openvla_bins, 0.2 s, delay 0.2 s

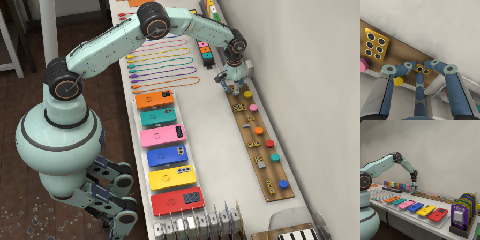R 221 -119 2101, 6 70 71, -17 -70 70, 20, tips 0 -17 146, 17 9 146, -16 9 146. Base. Camera 1458, -6 -70 -72

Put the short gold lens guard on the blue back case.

116 128 106 128 128 128 10 128 128 128 128 128 128 128 128 128 128 128 128
